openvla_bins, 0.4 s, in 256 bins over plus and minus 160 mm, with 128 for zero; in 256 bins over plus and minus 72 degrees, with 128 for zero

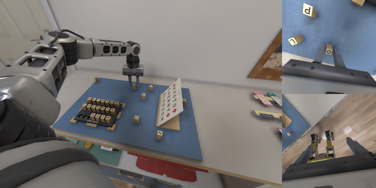R 286 120 117, 0 76 65, 80 39 -46, 110. L -41 -57 660, 0 76 64, -99 -7 8, 30. Base. Head 37 40. Camera 431, 0 -76 -65

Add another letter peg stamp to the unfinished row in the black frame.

128 128 128 128 128 128 255 128 129 129 128 129 128 0 128 128 128 128 128
